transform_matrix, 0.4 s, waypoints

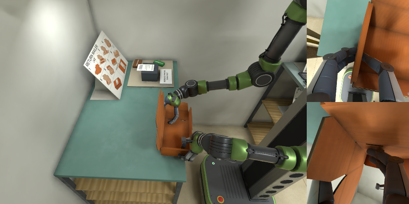R 569 -87 891, 38 78 -50, -92 27 -28, 51, tips 0 -36 146, 12 29 145, -12 34 147. L 489 111 890, 49 2 -87, 7 -100 2, 4, tips 0 11 142, 12 -9 144, -12 -11 144. Base. Camera 590 497 1646, 5 -69 -73, -100 -5 -2
right matrix: 0.084 -0.921 0.379 0.569 -0.567 0.269 0.778 -0.087 -0.819 -0.281 -0.500 0.891; gripper: 0.051; thumb: 0.000 -0.036 0.146; index: 0.012 0.029 0.145; middle: -0.012 0.034 0.147
left matrix: 0.871 0.067 0.487 0.489 0.066 -0.998 0.019 0.111 0.487 0.016 -0.873 0.890; gripper: 0.004; thumb: 0.000 0.011 0.142; index: 0.012 -0.009 0.144; middle: -0.012 -0.011 0.144
base: 0.000 0.000 0.000

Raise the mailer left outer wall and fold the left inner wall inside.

right matrix: 0.085 -0.921 0.380 0.569 -0.574 0.267 0.774 -0.086 -0.815 -0.284 -0.505 0.885; gripper: 0.060; index: 0.012 0.050 0.148; middle: -0.012 0.035 0.147
left matrix: 0.873 0.066 0.484 0.489 0.162 -0.974 -0.160 0.114 0.461 0.218 -0.860 0.888; gripper: 0.001; thumb: 0.000 -0.007 0.133; index: 0.012 0.002 0.139; middle: -0.012 0.005 0.137
base: 0.000 0.000 0.001
